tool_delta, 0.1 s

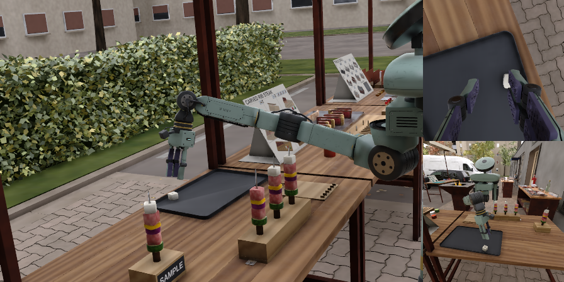R -164 510 1631, -23 96 -19, -61 1 79, 40. Base. Camera 1437, -2 24 97, 100 9 0

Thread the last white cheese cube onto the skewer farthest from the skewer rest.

R493530511498500503500 B500500500
